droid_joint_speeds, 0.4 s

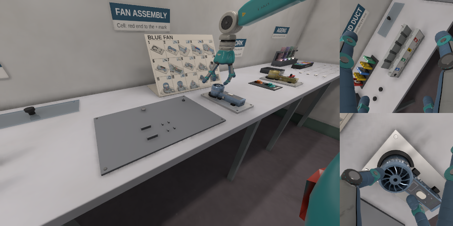R joints 67 85 -86 75 -76 69 11, 451 -584 78, 0 -1 -100, -99 17 0, 48, tips 0 -31 123, 92 0 112, 0 31 123, -95 0 109. L joints 11 64 62 144 -70 105 -65, 268 372 369, 69 -37 -62, -46 -89 1, 126, tips 0 73 123, 73 0 123, 0 -73 123, -73 0 123. Torso joints 440. Base. Head -38 32. Camera 147 -55 249, 67 -53 -52, -62 -79 0

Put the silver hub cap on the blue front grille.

[0.04, 0.03, 0.01, 0.03, 0.00, 0.05, 0.02, 0.73, 0.000, 0.021, -0.001, 0.005, 0.000, -0.007, 0.000, -0.022, 0.000, 0.000, 0.000, 0.000, 0.00, 0.00, 0.00, 0.00, 0.00, 0.00, 0.00, 0.00, 0.000, 0.000, 0.000, 0.000, 0.000, 0.000, 0.000, 0.000, 0.000, 0.000, 0.000, 0.000, 0.000, 0.000, 0.000, 0.000, 0.00, 0.00]
